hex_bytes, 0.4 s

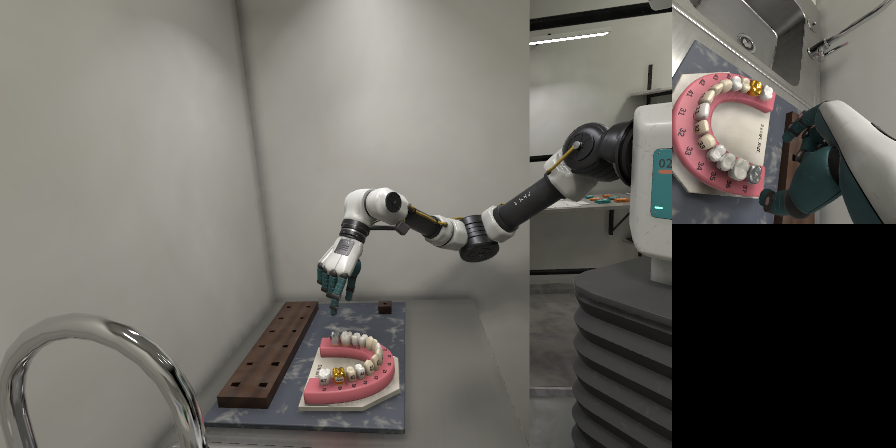R -19 335 819, -19 98 9, -43 0 -90, 40, tips 15 9 124, 15 84 125, 7 43 74, -10 40 64, -21 39 59. Base. Camera 486, -2 19 98, 100 9 0

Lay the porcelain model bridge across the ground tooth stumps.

7A180978A7FD78C7DD96A8008008008008008008008008008007FF811800800800800800800
